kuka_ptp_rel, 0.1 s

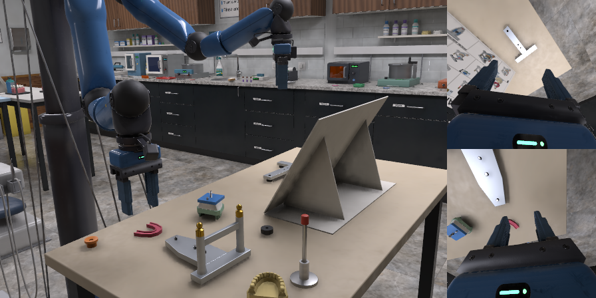R joints 60 9 97 0 -106 164, 288 -571 112, 0 0 -100, -69 -72 0, 52. L joints -25 49 66 0 -115 25, 624 -39 301, 0 0 -100, 0 100 0, 94. Torso joints 830. Base. Camera 522 -1372 439, -7 97 -25, 100 6 -4

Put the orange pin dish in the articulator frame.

R: PTP_REL {A1 3.20, A2 -3.04, A3 1.77, A4 0.17, A5 1.39, A6 1.19}
